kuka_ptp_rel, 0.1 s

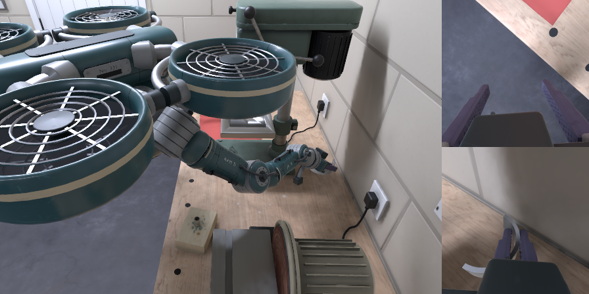R joints 37 22 -23 53 6 -33 31, 574 -322 69, 80 -19 -58, -23 -97 0, 11. L joints 48 64 -56 109 72 -91 39, 310 283 103, 0 0 -100, 0 -100 0, 80. Torso joints 669. Camera -258 -628 739, 56 59 -59, 72 -69 0

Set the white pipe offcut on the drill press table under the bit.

R: PTP_REL {A1 2.78, A2 2.18, A3 -3.84, A4 0.28, A5 12.21, A6 0.34, A7 -10.26}
R: GRIP(0.0)
